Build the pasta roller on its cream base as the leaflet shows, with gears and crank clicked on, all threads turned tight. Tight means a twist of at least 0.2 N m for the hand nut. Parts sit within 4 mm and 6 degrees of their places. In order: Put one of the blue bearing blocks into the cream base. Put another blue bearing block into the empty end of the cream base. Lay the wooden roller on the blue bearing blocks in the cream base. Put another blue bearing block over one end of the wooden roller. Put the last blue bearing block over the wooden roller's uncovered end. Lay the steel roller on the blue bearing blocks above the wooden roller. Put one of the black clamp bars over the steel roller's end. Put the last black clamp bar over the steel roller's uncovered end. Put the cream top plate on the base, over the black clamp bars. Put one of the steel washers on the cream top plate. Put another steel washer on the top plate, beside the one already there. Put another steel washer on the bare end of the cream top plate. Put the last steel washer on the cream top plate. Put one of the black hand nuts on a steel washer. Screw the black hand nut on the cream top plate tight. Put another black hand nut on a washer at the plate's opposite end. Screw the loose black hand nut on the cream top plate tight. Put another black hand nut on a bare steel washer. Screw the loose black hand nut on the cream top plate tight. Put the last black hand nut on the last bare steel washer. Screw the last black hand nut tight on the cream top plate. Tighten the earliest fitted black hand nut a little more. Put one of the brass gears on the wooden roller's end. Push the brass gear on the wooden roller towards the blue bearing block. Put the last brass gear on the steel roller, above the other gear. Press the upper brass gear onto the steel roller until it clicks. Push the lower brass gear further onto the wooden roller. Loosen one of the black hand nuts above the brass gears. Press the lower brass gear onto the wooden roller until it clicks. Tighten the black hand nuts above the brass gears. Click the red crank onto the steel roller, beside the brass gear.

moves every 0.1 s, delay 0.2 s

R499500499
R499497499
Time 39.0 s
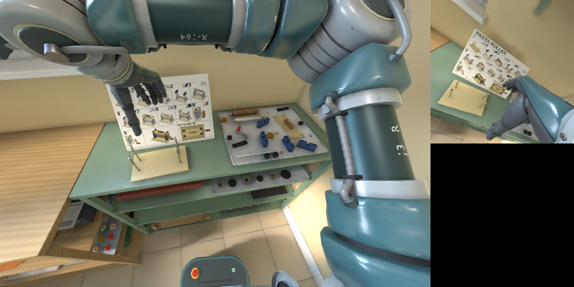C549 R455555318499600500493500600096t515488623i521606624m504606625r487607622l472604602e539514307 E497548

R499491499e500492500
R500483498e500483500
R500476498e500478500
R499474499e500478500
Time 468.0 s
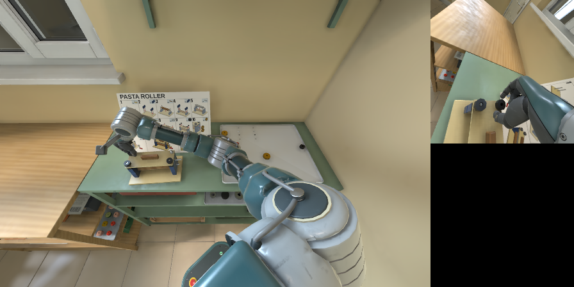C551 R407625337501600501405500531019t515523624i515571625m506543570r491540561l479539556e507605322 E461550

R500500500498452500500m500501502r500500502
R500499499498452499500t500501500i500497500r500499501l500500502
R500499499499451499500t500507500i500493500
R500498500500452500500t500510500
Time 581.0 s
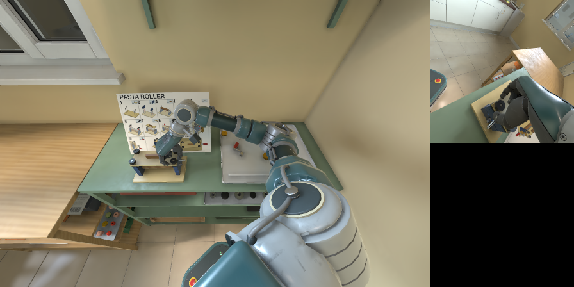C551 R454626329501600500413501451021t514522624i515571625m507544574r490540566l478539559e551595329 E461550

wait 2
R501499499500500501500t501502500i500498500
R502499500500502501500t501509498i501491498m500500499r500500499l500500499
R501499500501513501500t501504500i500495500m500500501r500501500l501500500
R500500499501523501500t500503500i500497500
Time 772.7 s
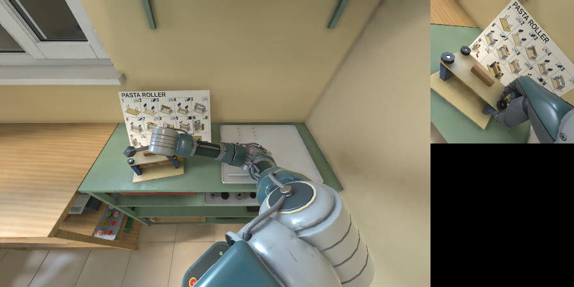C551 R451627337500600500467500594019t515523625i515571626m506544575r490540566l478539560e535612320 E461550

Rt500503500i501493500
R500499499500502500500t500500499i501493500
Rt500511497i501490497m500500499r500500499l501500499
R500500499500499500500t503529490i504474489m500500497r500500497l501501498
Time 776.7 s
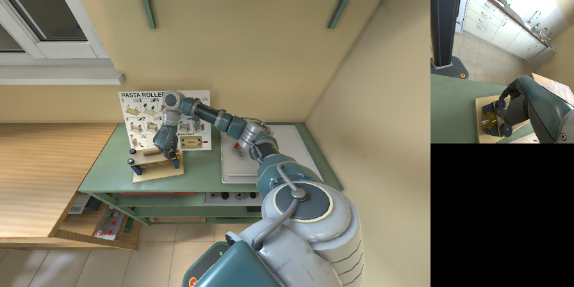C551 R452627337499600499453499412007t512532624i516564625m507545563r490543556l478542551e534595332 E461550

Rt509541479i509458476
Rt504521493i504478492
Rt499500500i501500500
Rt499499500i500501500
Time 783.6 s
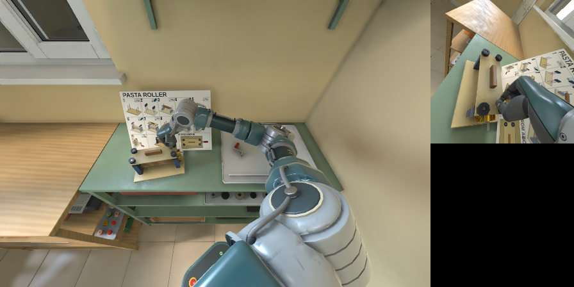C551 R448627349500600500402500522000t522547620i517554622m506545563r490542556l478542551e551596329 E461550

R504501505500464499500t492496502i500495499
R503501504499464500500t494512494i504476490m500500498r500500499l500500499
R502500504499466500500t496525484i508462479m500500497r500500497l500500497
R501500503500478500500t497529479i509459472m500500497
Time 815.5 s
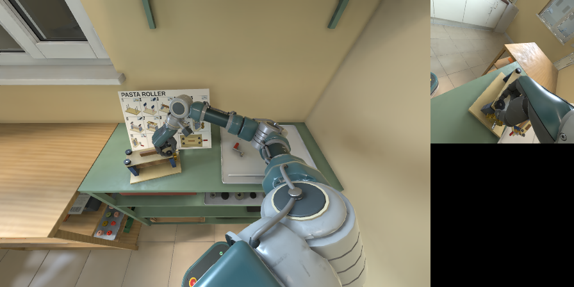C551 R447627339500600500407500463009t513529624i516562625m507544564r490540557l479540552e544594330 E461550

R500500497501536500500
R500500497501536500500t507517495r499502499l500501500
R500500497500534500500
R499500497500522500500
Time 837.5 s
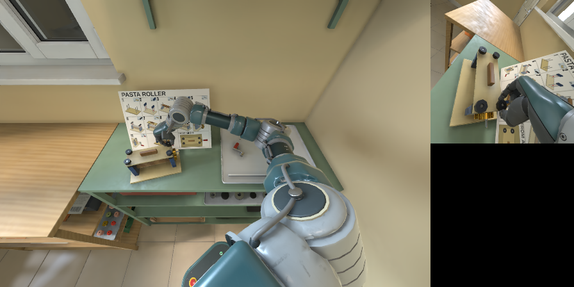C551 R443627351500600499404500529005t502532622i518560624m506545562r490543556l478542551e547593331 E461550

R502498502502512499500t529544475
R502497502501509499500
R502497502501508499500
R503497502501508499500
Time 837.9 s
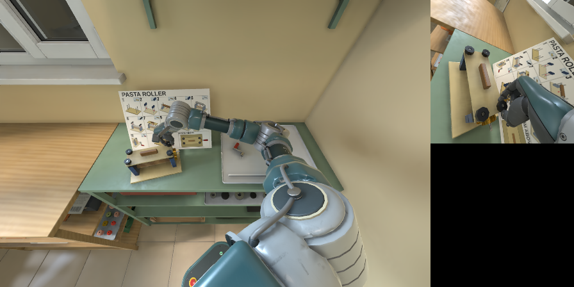C551 R443627351499600499413500549003t499533621i518557623m506545562r490543556l478542551e546595330 E461550

R503497502501508499500
R503497502501508499500
R503497502502508499500
R503497502502508498500
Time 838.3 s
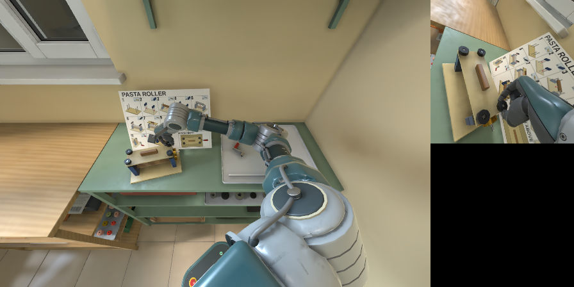C551 R443627351499600499418500557002t498533621i519557623m506545562r490543556l478542551e546596330 E461550

R503497502501508498500
R503497502501508499500
R504497502501508499500e497498502
R500499498500499500500e499500500
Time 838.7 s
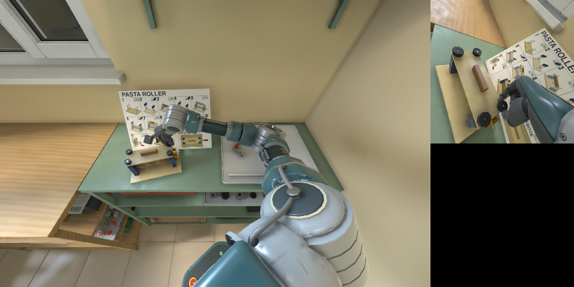C551 R443627351499600499423500564002t497534621i519557623m506545562r490543556l478542551e545597329 E461550

hold
R501499499
hold
hold
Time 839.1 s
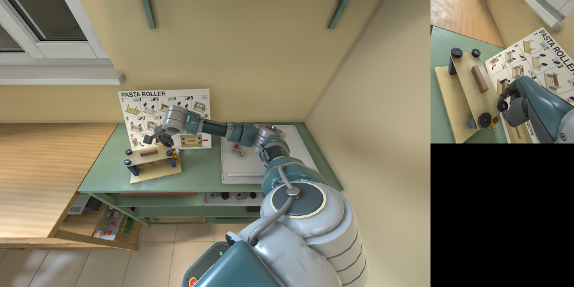C551 R443628350497600498423499564001t496535620i519556623m506545562r490543556l478542551e544597329 E461550

Rt524536484i503472484
Rt512514498i500489496
Rt500499500i500501500
Rt501498500
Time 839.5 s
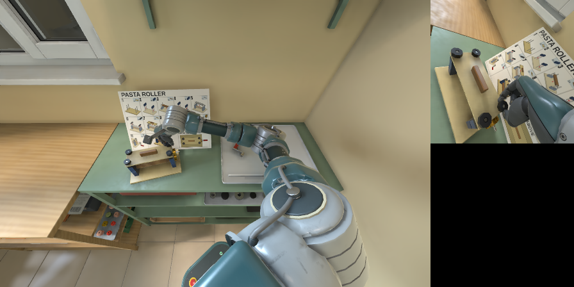C551 R443628351497600498424499565001t495535620i519556623m506545562r490543556l478542551e544597329 E461550

Rt502498500i500502500
Rt502498500i500502500
Rt504495501i500506500m500500501r500499501l500500501
Rt513488503i498514501m500499505r500498504l501498503
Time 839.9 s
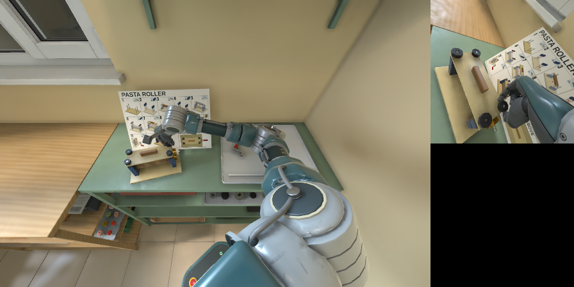C551 R443627351498600499424499565005t494531620i519559624m506545562r490543556l478542551e544597329 E461550

Rt518489504i496517502m500499506r500499503l501497504
Rt514495503i496511501m500500506r500498506l500499504
R500498498t509502502i498501501m500500508r500499507l500499506
R501488498t504504501i500496500
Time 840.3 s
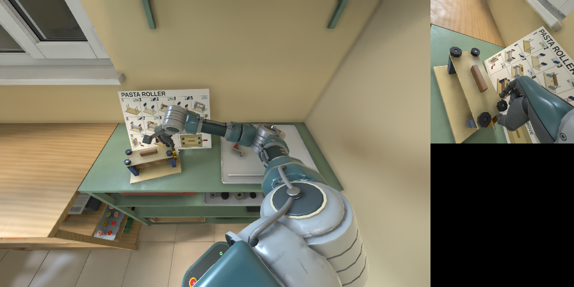C551 R443627351498600499424500565023t509520623i516574625m506544568r490542559l479540554e544597329 E461550

R505475500t502503500i500495500
R517467502498499501500t500505499m500500501
R528465505497499502500t501512497i501490498m500500498r500500499l501500498
R530472504497499502500t500501500i500499500m499500500r499500500l501500500
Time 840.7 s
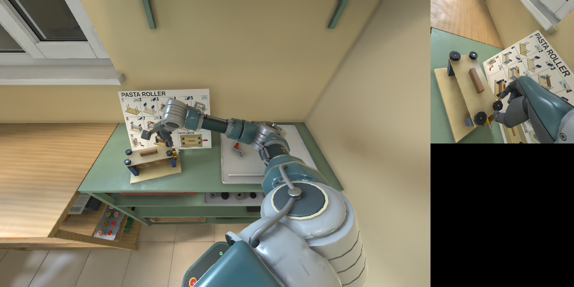C551 R445621351498600499424500565019t515524624i515572625m506544574r490540566l478539560e544595330 E461550

R523480503497499502500t500496501i500500501m500500501
R511490501i499503501m500500501r500500501l500500501
hold
hold
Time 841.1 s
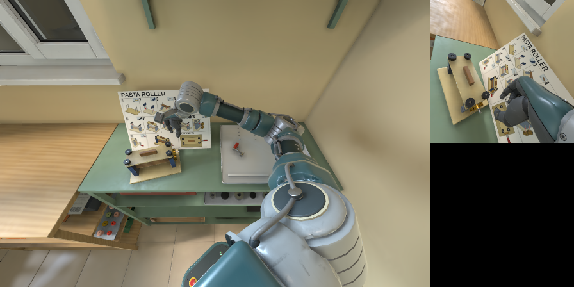C551 R455610354495600494423500564015t515526624i515569626m506544574r490540566l479539559e554589331 E461550

hold
R501499498
hold
R501501498499499500500
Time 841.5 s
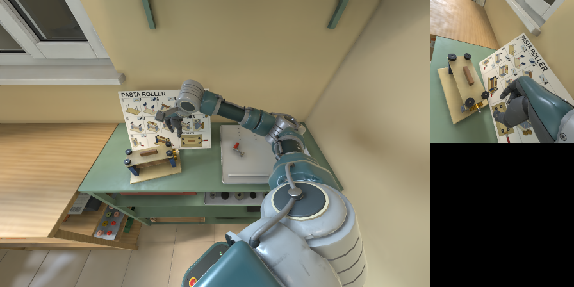C551 R455610353495600494423500564017t515524625i515569626m506544574r490540566l479539560e555588331 E461550

R503504497498498500500e503505497
R505506496497498500500e504509495
R506508495495497501500e505512493
R508509495494496501500e506515490
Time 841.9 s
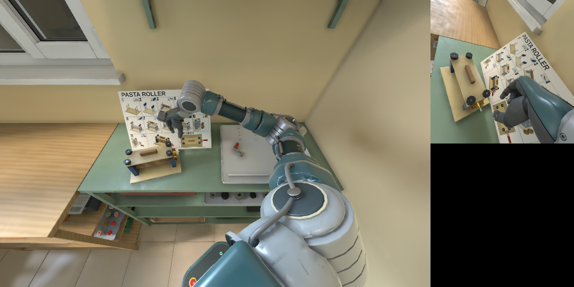C551 R457611353495600492422501562017t515524625i515569626m506544574r490540566l479539560e556589330 E461550

R511511494494496501500e508517488
R514513494493496502500e511519485
R518515494493496502500e512520483
R521516495493496503500e514520480
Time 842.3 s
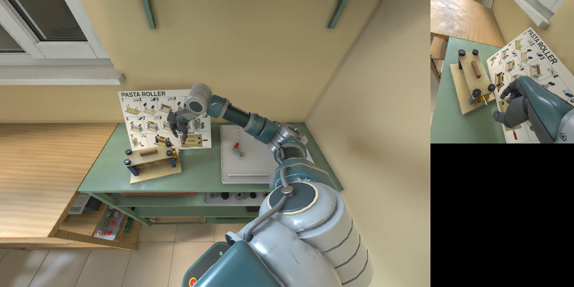C551 R461615351494598483419505558017t515524625i515569626m506544574r490540566l479539560e558595326 E461550

R525516495493496503500e515520478
R528516495493497503500e517519476
R532517495493497504500e518517474
R535516496494498504500e520515472
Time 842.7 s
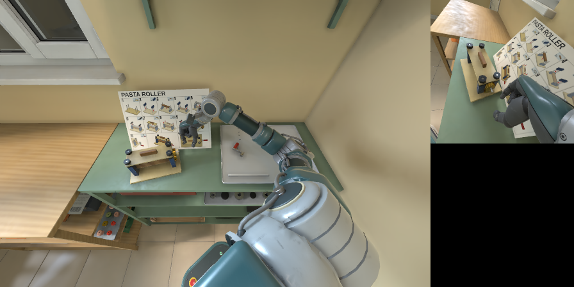C551 R471622349491596472415507553017t515524625i515569626m506544574r490540566l479539560e564603318 E461550

R538516497495499504500e521512471
R540515497495499504500e521510471
R542513496496499504500e521507470
R543511496498500503500e521504471
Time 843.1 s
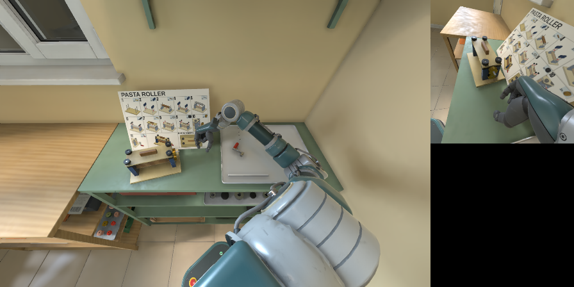C551 R487630348485592464414506550017t515524625i515569626m506544574r490540566l479539560e573610306 E461550

R543509495499500503500e521501472
R541507495500501502500e520498474
R538505496500501502500e518496477
R534503495e515495480
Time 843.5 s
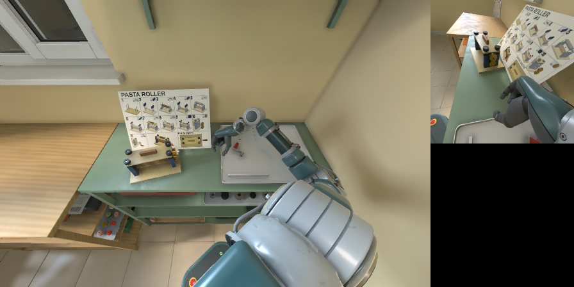C551 R505634347480590461414503550017t515524625i515569626m506544574r490540566l479539560e582612293 E461550

R531502495501500500500e513495482
R526501496502501500500e511495485
R519500497e509496489
R513500498e506497494
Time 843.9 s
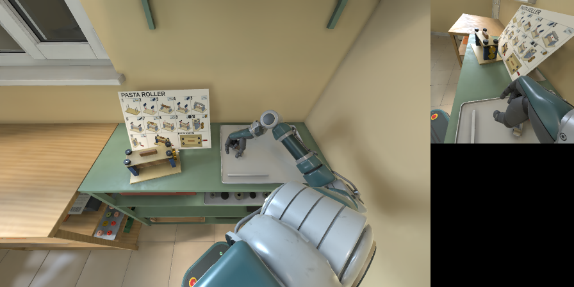C551 R520636346478590463414501552017t515524625i515569626m506544574r490540566l479539560e589611284 E461550

R507499498500500500500e503498497
hold
hold
hold
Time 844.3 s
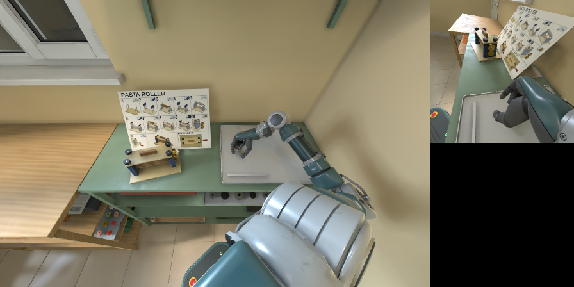C551 R525636345478590464415500552017t515524625i515569626m506544574r490540566l479539560e591609280 E461550

hold
R500500500
R499500500
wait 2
R500500501
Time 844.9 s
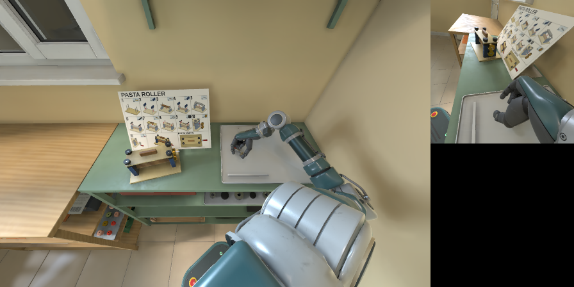C551 R525636345478590464415500552017t515524625i515569626m506544574r490540566l479539560e591609281 E461550

R501503508
R502507518
R504511529
R506513536501500500500
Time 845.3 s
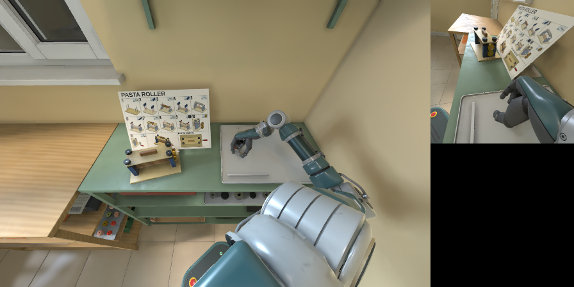C551 R525637347478590464415500552017t515524625i515569626m506544574r490540566l479539560e591609282 E461550

R506514537
R505513535
R504510527
R503506518
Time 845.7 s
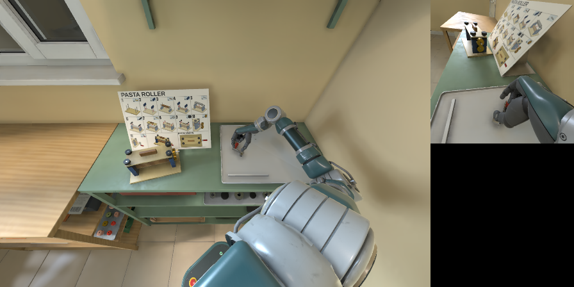C551 R527642361478590464415500552017t515524625i515569626m506544574r490540566l479539560e587607292 E461550

R502503508
hold
hold
hold
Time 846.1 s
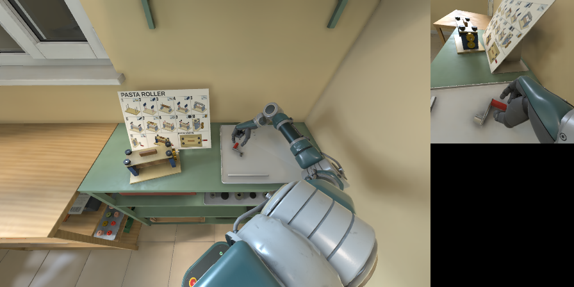C551 R529646370478590464414500552017t515524625i515569626m506544574r490540566l479539560e583606299 E461550

hold
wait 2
R492503496500501499500
R486507493t500504500i500497500
R489513494500501500500t500510500i500491500
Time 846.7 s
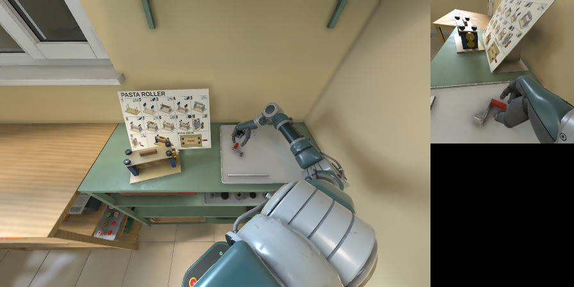C551 R529646370478591464415500552017t515524625i515569626m506544574r490540566l479539560e583606299 E461550

R496516497t500505500i500494500
R500511499t501507498i501493498m500500499r500500499l500500499
R500503499501500500500t500502500i500497500m499500500r500499500l501500500
Rt500502499i500497499
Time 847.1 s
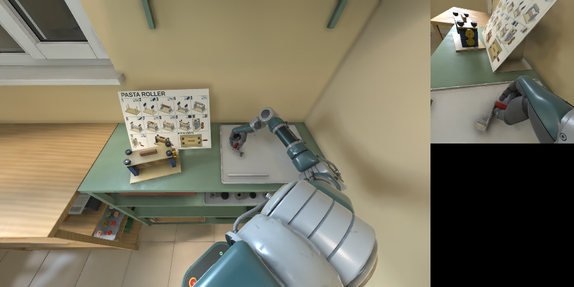C551 R525651369478591464415501553007t515531625i515563626m506544574r490540566l479539560e582609298 E461550

Rt500509498i501490498m500500498r500500498l500500499
Rt501517494i503483494m501500497r500500497l500500497
Rt502519493i503482493m501500497r500500497
Rt502520493i503482493m500500497r500500497l501501497
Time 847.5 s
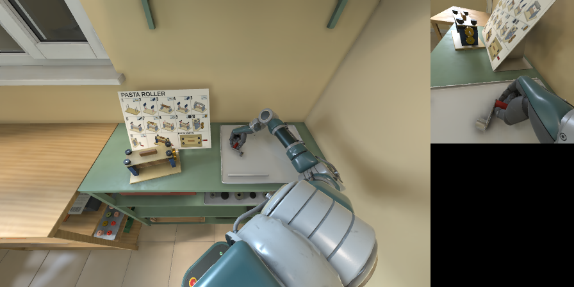C551 R525652369478591465415500553005t515532624i516561625m506544574r490540566l479539559e581609298 E461550

Rm500500497r500500497
R500498499m500500497r500500497l501501498
R500487498m500500497r500500497l500500498
R498475495500501499500
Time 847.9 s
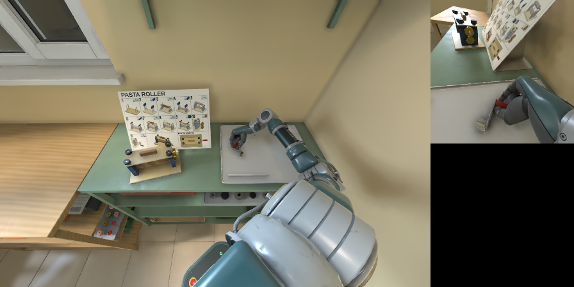C551 R525652369478591465415500553003t515533624i516559625m506544570r490540562l479540555e581609298 E461550

R488468482502505496500m500500497r500501497l500500498
R476468469503510493500
R466470462506515492500m500500497l500501498
R459474465509518493500
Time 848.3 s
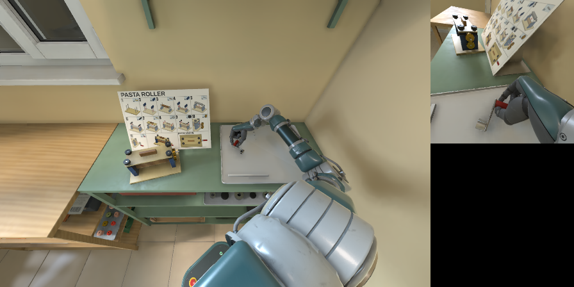C551 R523644366479592466417502556004t515533624i516560625m507544566r491540559l479540553e585607295 E461550

R453482474513520497500m500501498r499501499
R448490484516520503500e484525488
R448494493518519509500e471538482
R450495499519517513500r500502499l500501499
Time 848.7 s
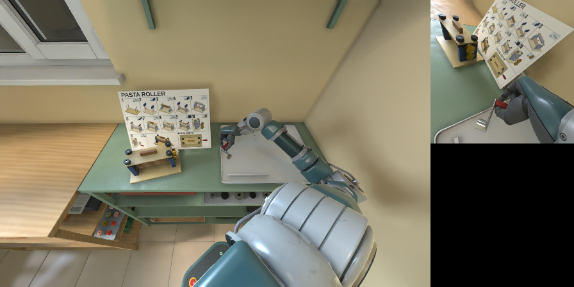C551 R507633354482597484434500575004t515533624i516560625m507544563r490541557l478541551e589608289 E461550

R452492505519515517500
R454488510519512519500
R458484514518510519500
R462484516515508518500
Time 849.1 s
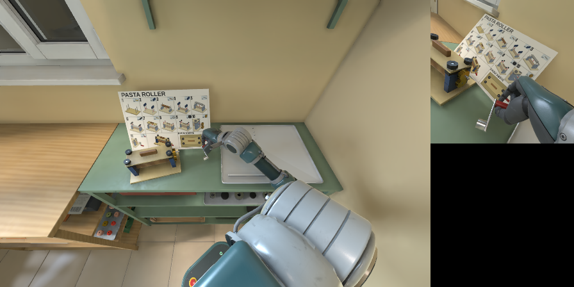C551 R485631354464592515458469585004t515533624i516560625m507545563r490543556l478542551e573626279 E461550

R470494511510505512500
R479505503505502505500
R490506499502501502500
hold
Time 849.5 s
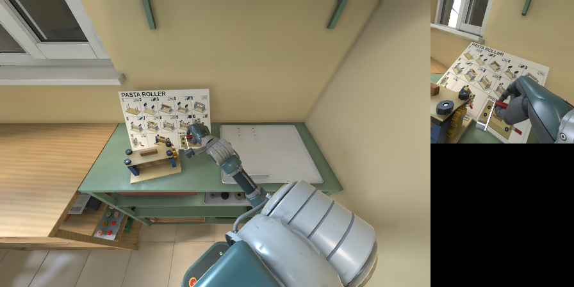C551 R468626360447576538478444580004t515533624i516559625m507545563r490543556l478542550e553637270 E461550

hold
hold
hold
hold
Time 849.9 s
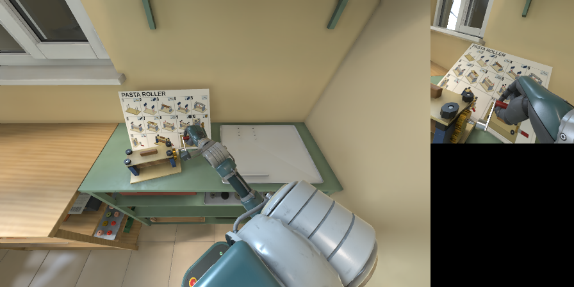C551 R465627360446574540480443579004t515533624i516559625m507545563r490543556l478542550e550639268 E461550

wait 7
R500500498
R498501497500501501500
R496502496499502502500t503519493
R495502496
R496500498
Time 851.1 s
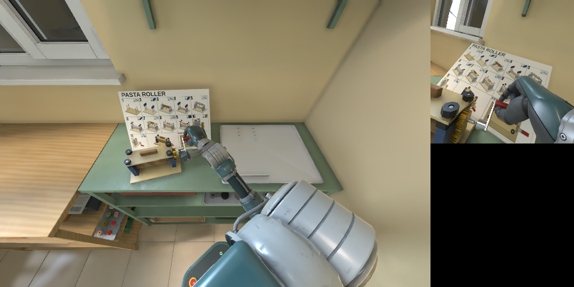C551 R465628360446574540481443580004t515533624i516559625m507545563r490543556l478542550e549639267 E461550

R497500499
R498500500
R499500500
R499500500
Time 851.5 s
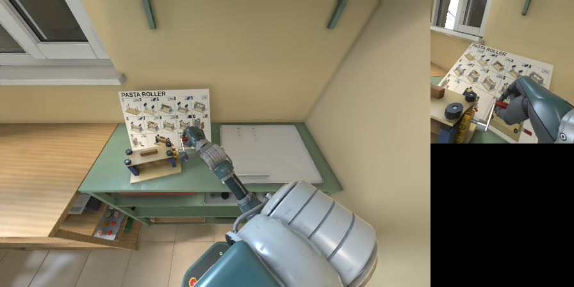C551 R463629360446574540482443580004t515533624i516560625m507545563r490543556l478542550e547639265 E461550

R499501499
hold
R499499498
R499498498
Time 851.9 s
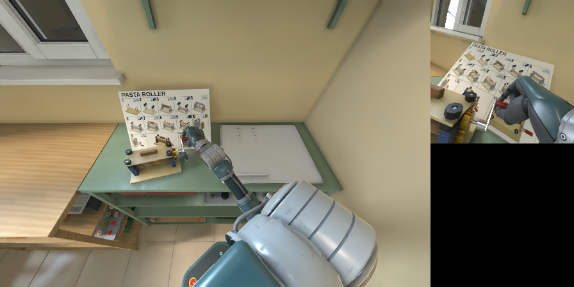C551 R463629360446574540482443580004t515533624i516560625m507545563r490543556l478542550e546640266 E461550

R498498497
R496498497
R495499497e499501502
R496499497e503500504
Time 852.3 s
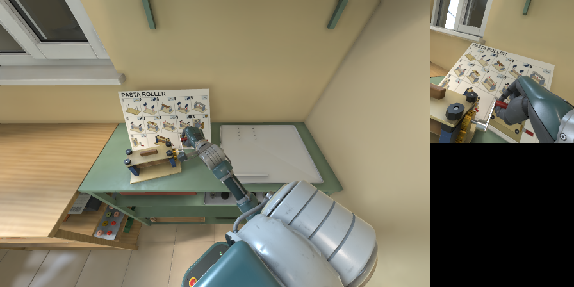C551 R462629360446574540482443580004t515533624i516560625m507545563r490543556l478542550e546640265 E461550

R496499497e504499505
R496499498e504498505
Re503499503
Rt504519494
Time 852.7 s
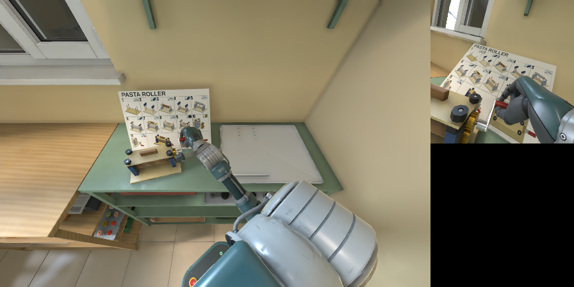C551 R460628359446574540482443580004t515533624i516560625m507545563r490543556l478542550e546640267 E461550

R500499498
hold
R500501499t504517494i503484494
R499508503498500500500t503515495i502486495
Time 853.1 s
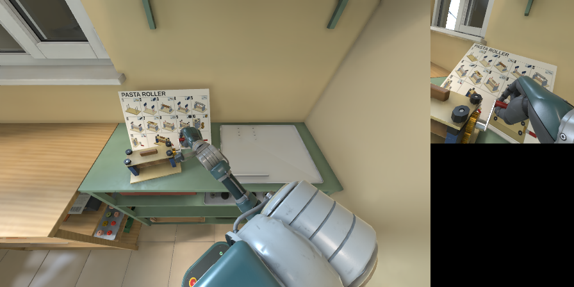C551 R460629359446574540482443580004t515533624i516559625m507545563r490543556l478542550e546639267 E461550

R498515506495500499500t503513496i502488496
R497519506494500498500t502511497i502489496
R498521503495500498500t501506498i501491497
R499521498495500499500t499500500i500499500
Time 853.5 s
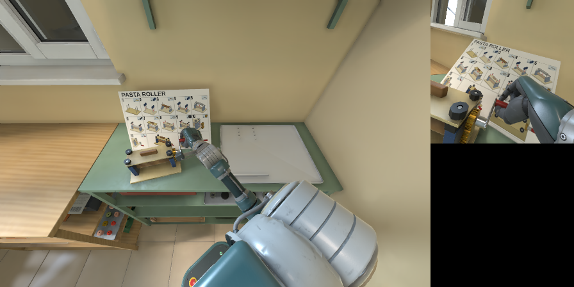C551 R460633361446576536481447583003t517535624i515561626m507545563r490543556l478542550e546639269 E461550

R501520494494500499500t498492502i498510503m500500502r500499502l500499501
R502518491494500498500t498492502m500499507r500498506l501498505
R502516488495500498500m500499505r500499505l500498504
R503513485495500499500m500497505r500499503l501499506
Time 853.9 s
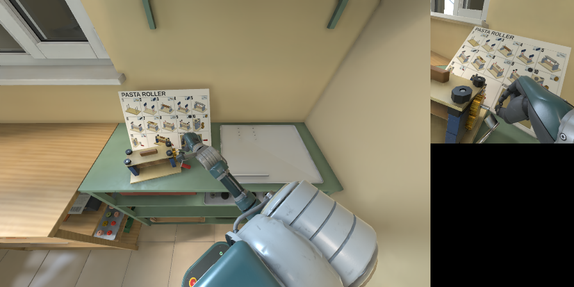C551 R460642360448580530480455587002t516535624i516560625m507545564r490542557l478541551e546639269 E461550

R504510483494500499500m500498504r500498504
R504507481494500498500l501499504
R504504481495500498500r500499503l500500502
R502502488m499501502r500500502
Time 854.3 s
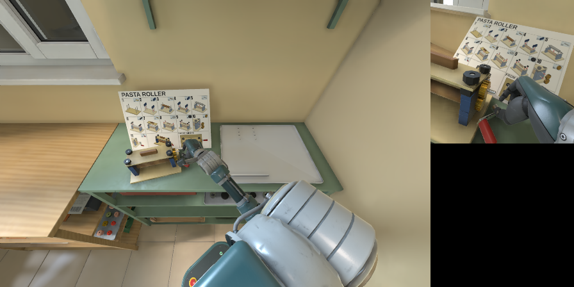C551 R461648354449583523479463590005t516532624i515563626m507542571r490540563l479540558e547639265 E461550

Rt499494501i500502500r500501501
R500499499t500493500i500505499r500501501
R501497499499499501500m500501501
R502493500495498505500t500497500i500504500m500501501e512496512
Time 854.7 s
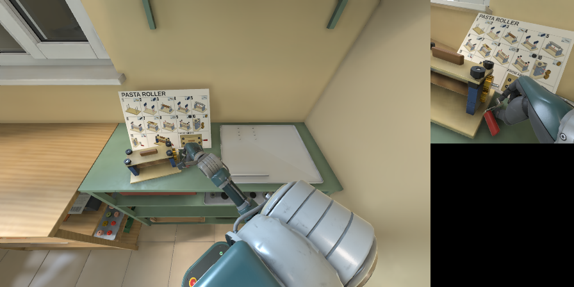C551 R462649350451585520479466592008t515530624i515564626m506542573r490540565l478539559e548640262 E461550

R503489501490497509500t500505500i500497500
R504487501488497512500i500497500
R504487501487496513500t500506500i500496500
R503488501486496513500t500505500i500496500
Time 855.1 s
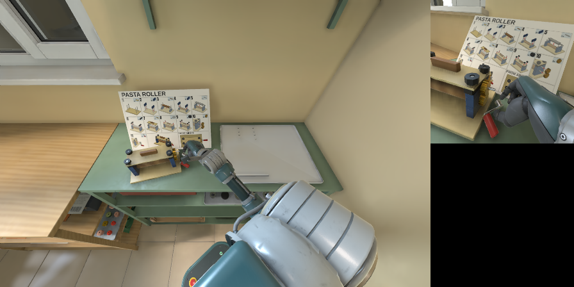C551 R463646350442581510479473594012t515528624i515566625m506543574r490540566l479539559e552638266 E461550

R503489501486496513500t500504500
R502490500487496514500t500504500i500496500
R501491500487497513500t500504500i500496500
R501492500488497511500t499504500i500496500
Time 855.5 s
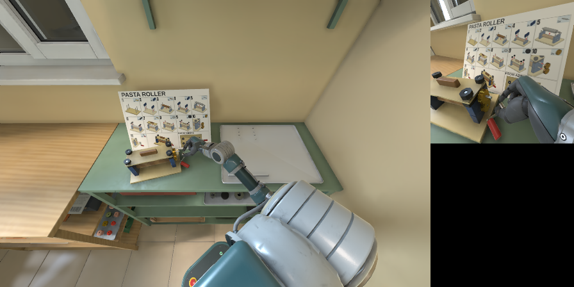C551 R464640350427568491477488597003t515534624i516562625m506543574r490540566l479539559e558635273 E461550

R501494500491497509500t500504500i501495500
R500496500495498506500t500504500i501495500
Rt500505500i500495500
Ri500495500
